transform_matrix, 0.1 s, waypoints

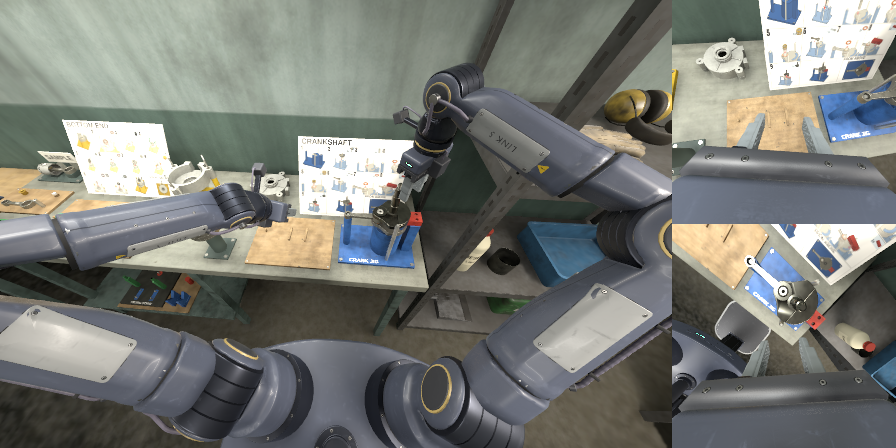R 460 -147 628, 5 3 -100, 70 -71 1, 42. L 475 190 519, 65 -16 -74, -23 -97 1, 53. Base. Head 4 51. Camera 48 6 996, 63 4 -78, 7 -100 0
right matrix: 0.713 0.700 0.047 0.460 0.699 -0.714 0.027 -0.147 0.053 0.014 -0.999 0.628; gripper: 0.042
left matrix: 0.725 -0.228 0.650 0.475 -0.164 -0.974 -0.159 0.190 0.669 0.009 -0.743 0.519; gripper: 0.053
base: 0.000 0.000 0.000
head: 0.070 0.889

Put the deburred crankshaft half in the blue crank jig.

done
